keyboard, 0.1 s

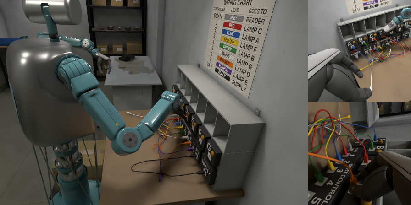R 179 531 880, 64 76 10, -16 0 99, 1, tips 18 35 124, 16 58 125, 7 45 63. L -306 403 1198, 11 86 -50, -99 8 -8, 16, tips 15 -25 124, 16 -68 125, 6 -43 74. Base. Camera 692, 1 46 89, 100 -3 0

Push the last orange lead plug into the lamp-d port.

R> a1 r1 s1 thumb 0 -1 0
